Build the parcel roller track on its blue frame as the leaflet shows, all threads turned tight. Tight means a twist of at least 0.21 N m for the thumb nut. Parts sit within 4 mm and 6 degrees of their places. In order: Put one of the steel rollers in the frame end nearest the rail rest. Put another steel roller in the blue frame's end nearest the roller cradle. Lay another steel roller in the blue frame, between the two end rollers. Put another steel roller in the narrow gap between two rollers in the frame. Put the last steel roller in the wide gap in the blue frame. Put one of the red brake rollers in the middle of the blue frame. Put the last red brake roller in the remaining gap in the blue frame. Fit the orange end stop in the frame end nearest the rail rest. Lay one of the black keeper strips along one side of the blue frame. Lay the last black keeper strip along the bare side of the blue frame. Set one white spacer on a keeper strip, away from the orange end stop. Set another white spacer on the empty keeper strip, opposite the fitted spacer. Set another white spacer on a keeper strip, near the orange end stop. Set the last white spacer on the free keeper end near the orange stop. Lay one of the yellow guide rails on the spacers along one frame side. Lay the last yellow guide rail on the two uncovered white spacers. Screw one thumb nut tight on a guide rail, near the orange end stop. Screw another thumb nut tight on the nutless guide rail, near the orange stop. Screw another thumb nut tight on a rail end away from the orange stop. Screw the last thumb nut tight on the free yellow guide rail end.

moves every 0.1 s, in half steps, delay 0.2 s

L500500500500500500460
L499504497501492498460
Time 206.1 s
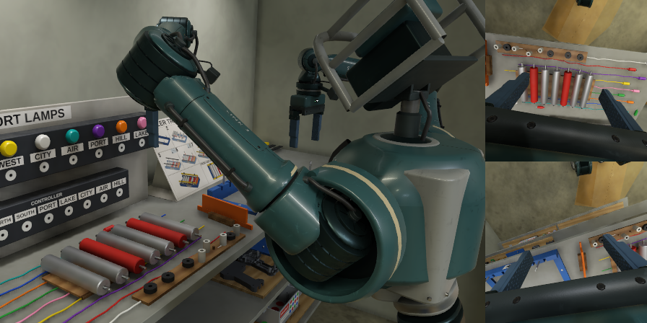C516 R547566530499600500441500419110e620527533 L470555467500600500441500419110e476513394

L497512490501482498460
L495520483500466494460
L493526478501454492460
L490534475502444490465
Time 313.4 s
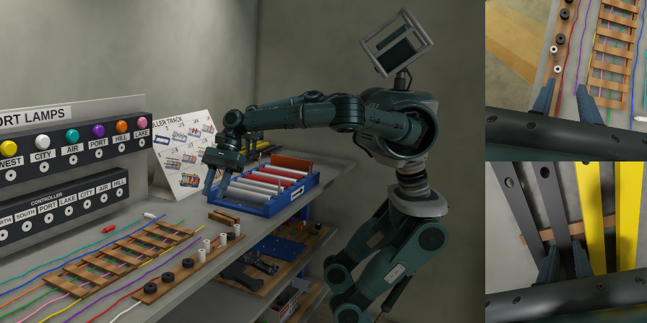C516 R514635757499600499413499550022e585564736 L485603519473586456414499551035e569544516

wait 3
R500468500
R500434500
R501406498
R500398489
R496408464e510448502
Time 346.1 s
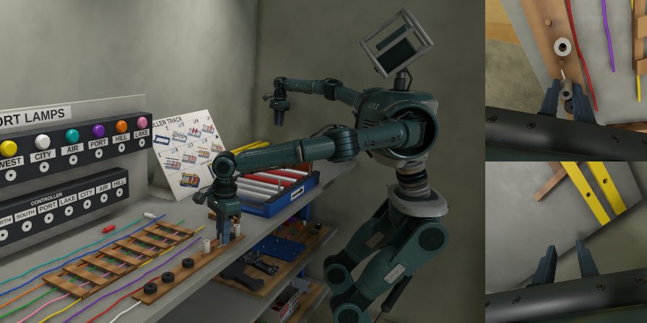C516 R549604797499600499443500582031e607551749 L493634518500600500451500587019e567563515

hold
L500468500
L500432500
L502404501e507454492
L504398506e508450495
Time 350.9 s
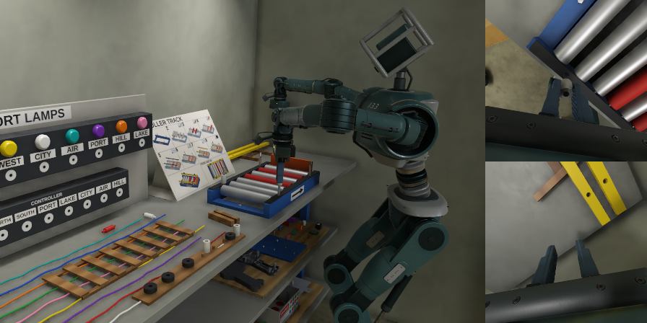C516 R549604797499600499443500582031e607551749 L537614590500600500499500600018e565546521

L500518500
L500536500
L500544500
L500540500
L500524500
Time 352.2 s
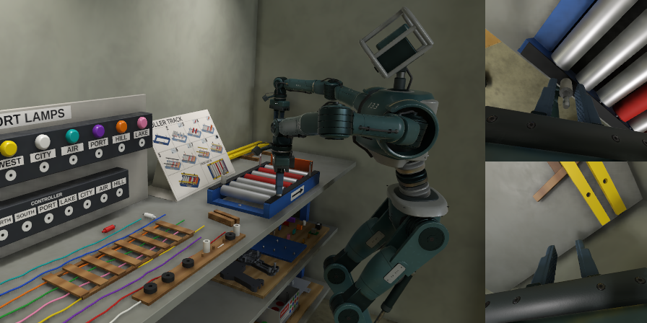C516 R549604797499600500443500582031e607551749 L537622590500600500500500600030e564550521

L470428453501500509500e534472465
L456456429502500513500e540490453
L446484414500500517500
L442498409500500519500
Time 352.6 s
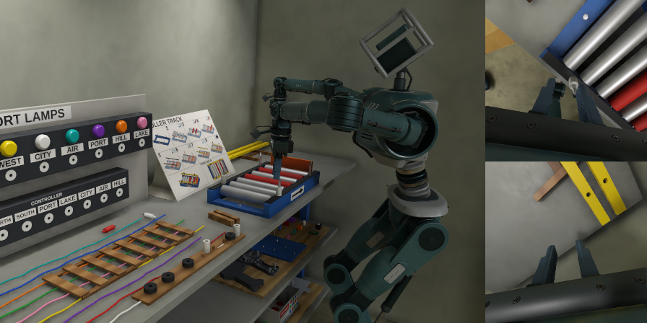C516 R549604797499600499443500582031e607551749 L533607583495600501500499600034e568544517

L440500408500500519500
L439500410498500518500
L440502408498500518500
L442500409500500519500
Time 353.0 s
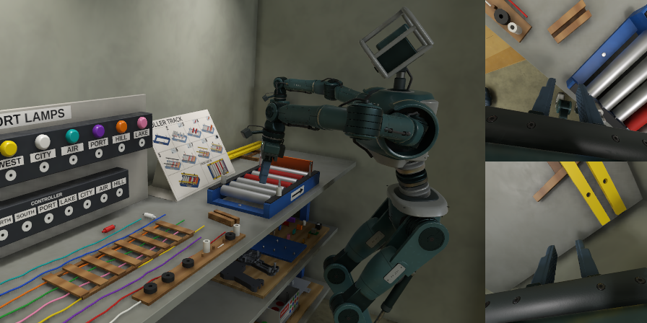C516 R549604797499600499443500582031e607551749 L520606563481598501500499600034e578546506

L442500409500500519500e533512474
L441498411500500519500e529510479
L440498408499502521500e523512483
L442500409500502519500e520512486
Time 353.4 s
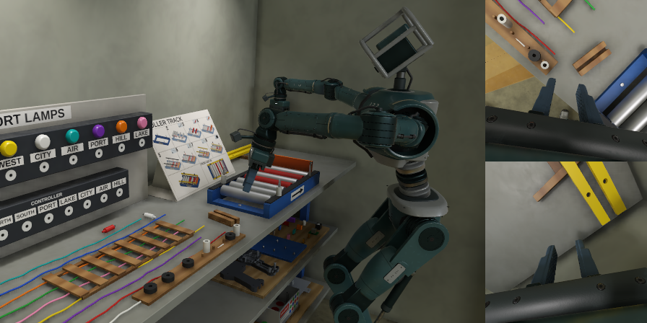C516 R549604797499600499443500582031e607551749 L507606544468595501500499600034e585550500

L442502409500500519500
L443510411500500519500
L444522414500500517500
L451546423500500513500
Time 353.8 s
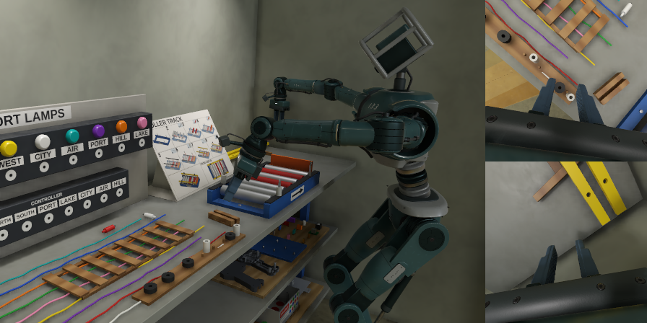C516 R549604797499600499443500582031e607551749 L494606525455589501501499600034e589552497

L460566439498500510500
L471572458
L482564474
L491538488
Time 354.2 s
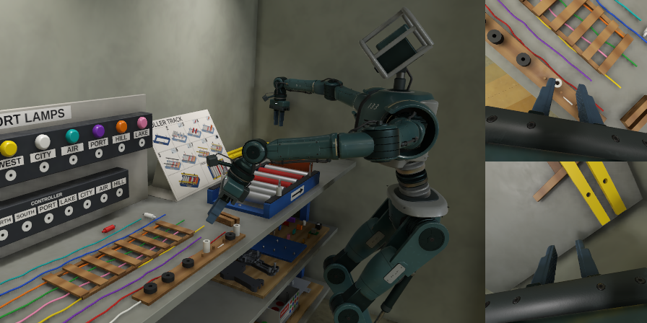C516 R549604797499600500443500582031e607551749 L484617509448585501501500600034e587557498

hold
L499500502
hold
L499504502
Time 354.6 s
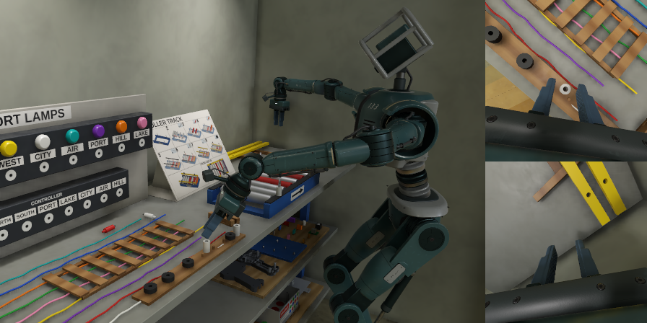C516 R549604797499600500443500582031e607551749 L482623506448585501501499600034e584561499

L499524502
L499544502
L499550502
L500542500
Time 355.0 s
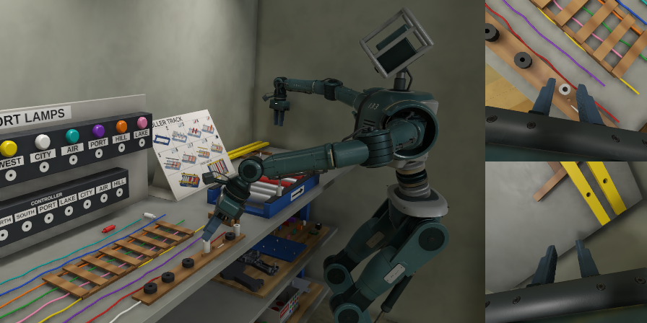C516 R549604797499600499443500582031e607551749 L482627507448585501501500600034e584561500

L502524501
hold
hold
L500500500500500500474
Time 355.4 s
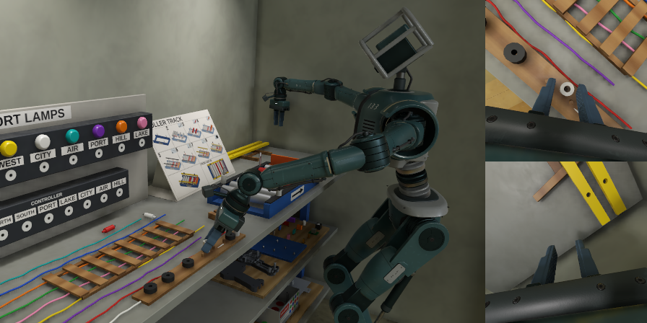C516 R549604797499600500443500582031e607551749 L482634507448585501501499600034e582564501

hold
hold
hold
hold
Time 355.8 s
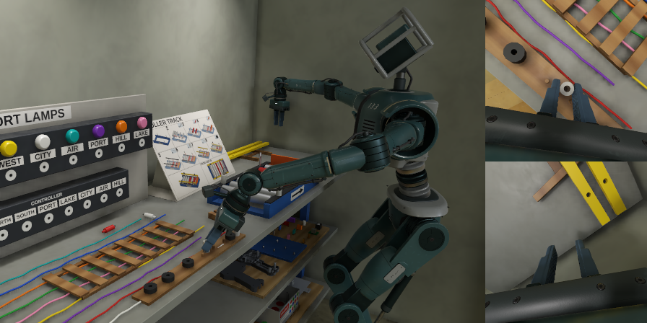C516 R549604797499600500443500582031e607551749 L482634507448585501501499600018e583564501

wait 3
L500468500e504480495
L500434500
L500406500
L502400505
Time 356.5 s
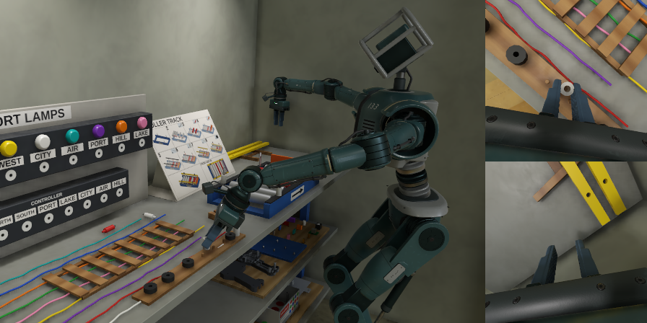C516 R549604797499600500443500582031e607551749 L482630507447585501501500600017e583563500

L505402527500502500500
L511418551500504500500
L516448578500508500500
L522476597501510498500
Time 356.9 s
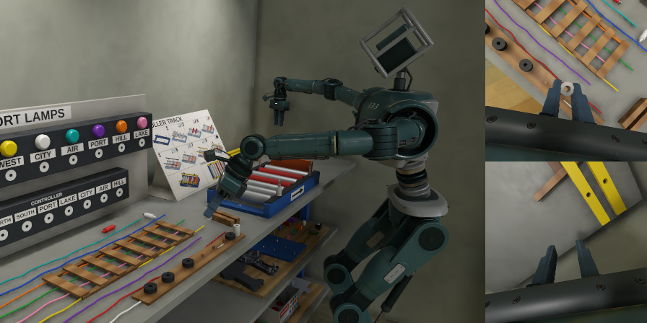C516 R549604797499600500443500582031e607551749 L483609511447585501502500600017e586556498

L523492606501508498500e494486506
L523494608500508500500e488484510
L525498607500510500500e483490513
L525498607500510500500e479490516
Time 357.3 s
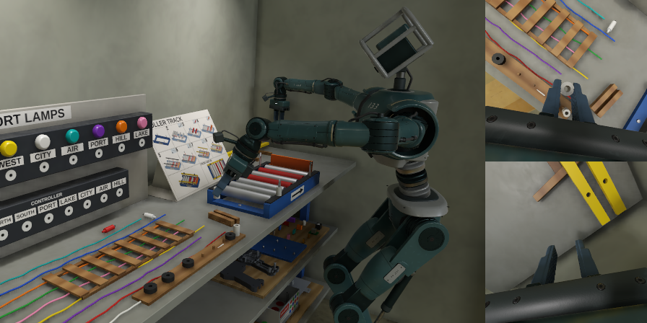C516 R549604797499600500443500582031e607551749 L488604531448585504508500600017e586553499

L525498607500510500500e473486522
L523498606502510501500e469486527
L523498606503510499500
L525498607501510498500
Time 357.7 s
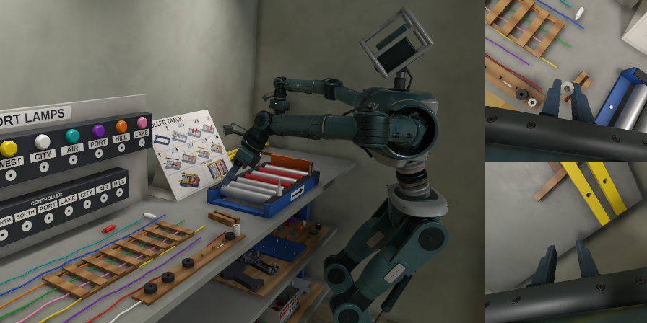C516 R549604797499600500443500582031e607551749 L494603554448585508515500599017e582550502

L525496607500510500500
L525496607500508500500
L525498607500508500500e457482555
L525498607500510500500e457484559
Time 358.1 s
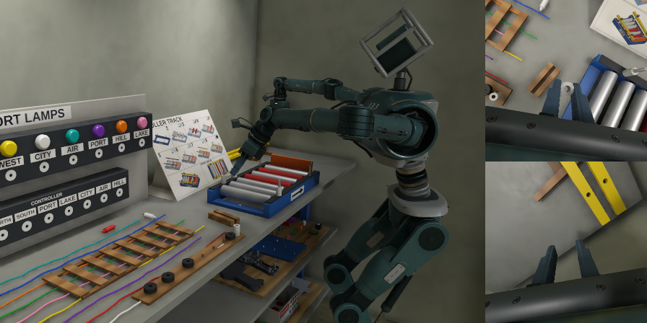C516 R549604797499600500443500582031e607551749 L499603577449585512522500598017e574548510

L525496607502510501500e461484560
L525496607502510501500
L523496606500510500500
L523496606500510500500
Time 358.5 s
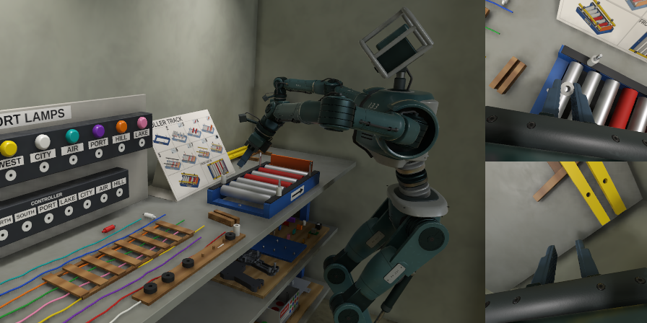C516 R549604797499600500443500582031e607551749 L505602600450585515528500596017e564544522

L525496607500510500500
L525496607500508500500e474490584
L525498607500508500500e479490588
L525496607502510501500e484498586
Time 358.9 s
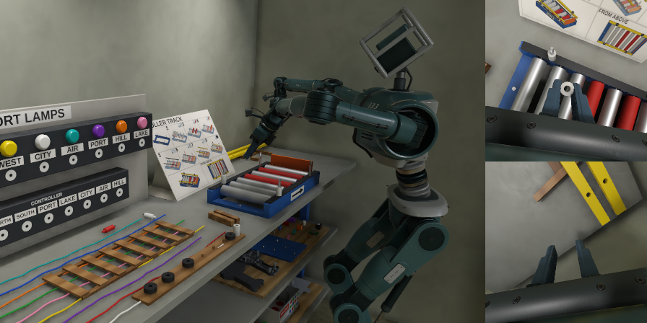C516 R549604797499600500443500582031e607551749 L510601623451585518535500594017e557543539

L528496606502510501500e490500588
L526496605500510500500
L525496607500510500500
L525496607502510501500
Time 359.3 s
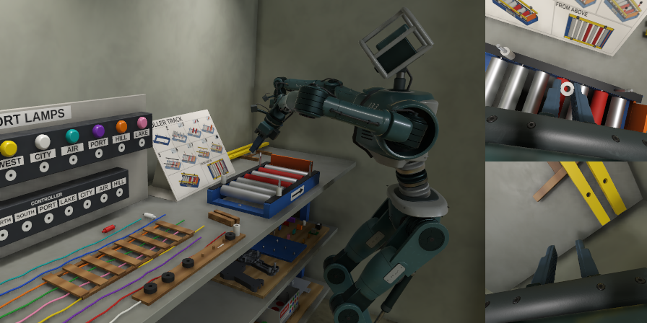C516 R549604797499600500443500582031e607551749 L516601646452585522541500591017e553542558

L526496605502510501500
L525500601500508500500
L520516580500506500500
L513530552502504501500
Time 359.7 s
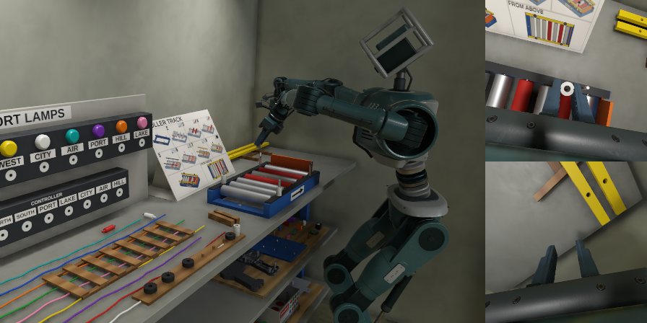C516 R549604797499600500443500582031e607551749 L521600669454585525548500588017e554544578

L504534523
L500528506
L500516500
hold
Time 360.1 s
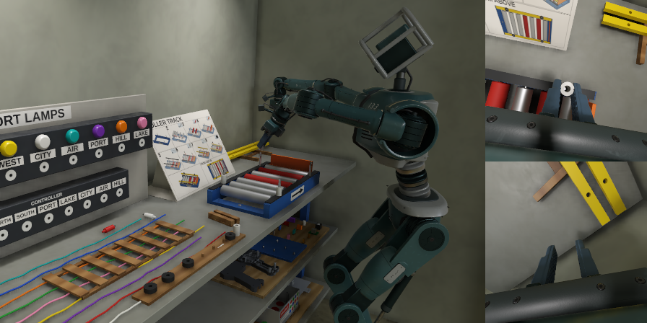C516 R549604797499600500443500582031e607551749 L524606678455585526550499587017e556548590

hold
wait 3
L500502500498500499500
L500504500
L500508500
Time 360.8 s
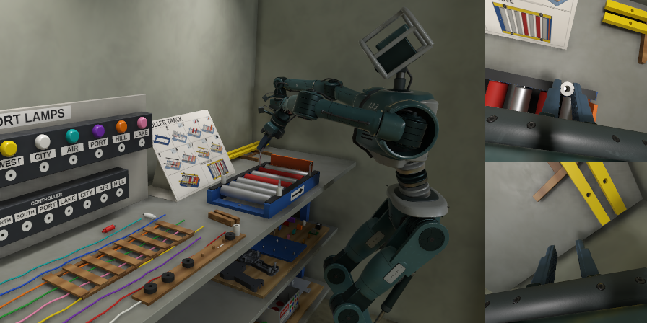C516 R549604797499600499443500582031e607551749 L524607678455585526550499587017e556549590

L500512500
L500512500
L500510500
L500506500
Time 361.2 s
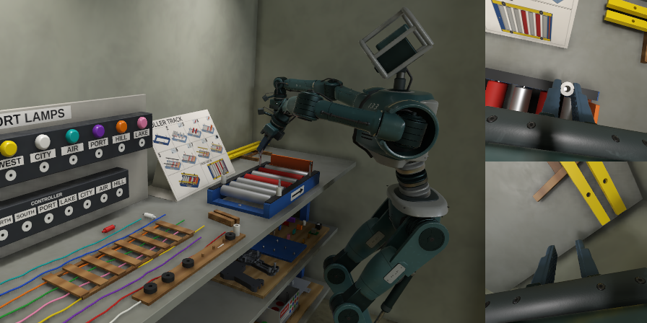C516 R549604797499600500443500582031e607551749 L524609678455586526550500587017e556550590

hold
hold
L498512499
L497520497
L502518501
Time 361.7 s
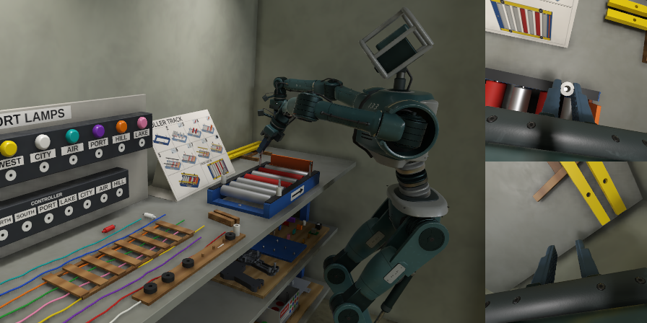C516 R549604797499600500443500582031e607551749 L524610678455585526550500587017e556550590

L505508504
L504510501
L500512500
hold
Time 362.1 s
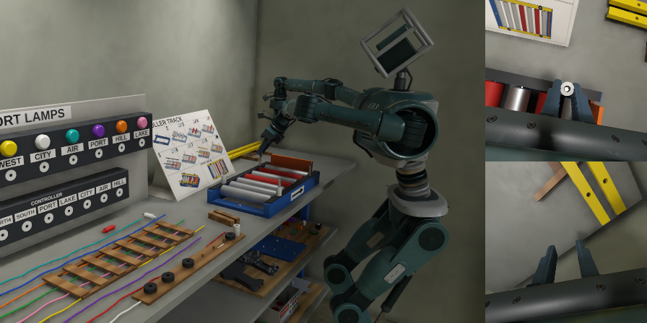C516 R549604797499600500443500582031e607551749 L524612678455585526550500587017e556552590

hold
hold
hold
L500516500
L500534500
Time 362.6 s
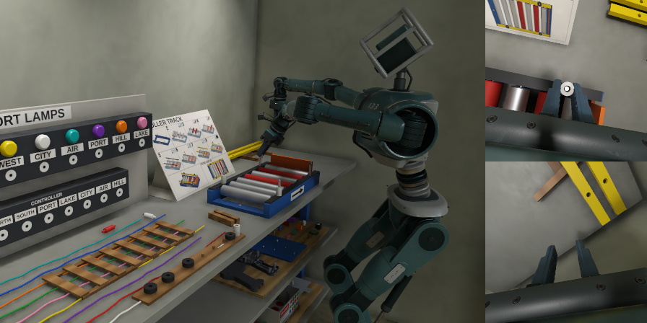C516 R549604797499600499443500582031e607551749 L524614678455586526550500587017e556553591

L500544500
L500538500
L500522500
L500508500499500502513
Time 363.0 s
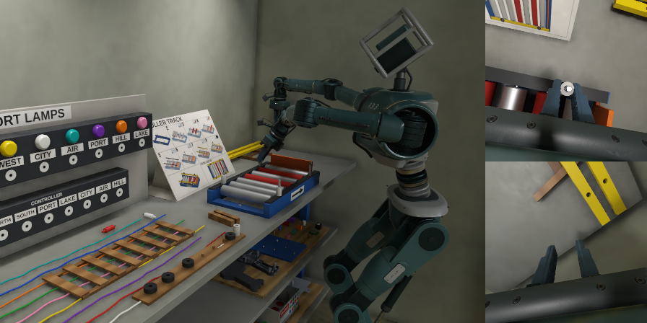C516 R549604797499600499443500582031e607551749 L524621678455586526550500587017e556556591

hold
hold
hold
L500494500
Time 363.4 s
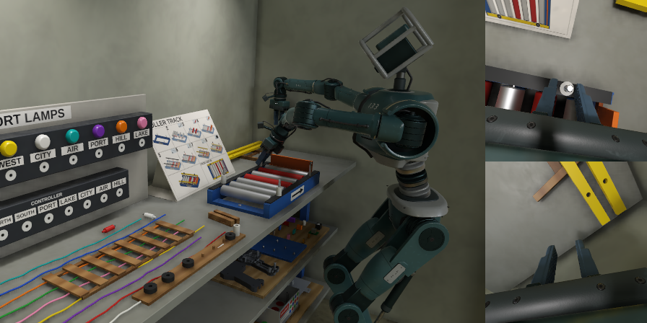C516 R549604797499600499443500582031e607551749 L524623678455585526550500587030e556557592

L500466500e501474496
L499436496501500498504
L496422475499494496500
L492426450500490494500
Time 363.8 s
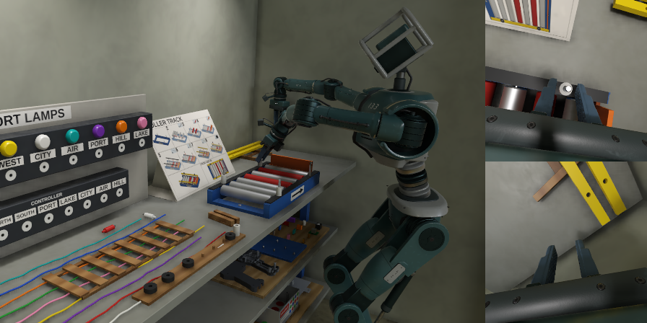C516 R549604797499600499443500582031e607551749 L524618678455585526550500587030e556555592

L488450421502484490500
L485480401500480487500
L484498392498478487500
L484502392498476487500
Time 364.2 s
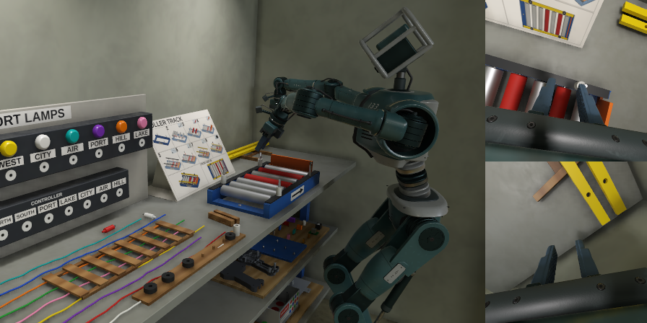C516 R549604797499600499443500582031e607551749 L522605666457588522542497591034e554546582

L484504392500476487500
L486504393500478487500
L486504391498478487500e508492418
L484502390499476485500
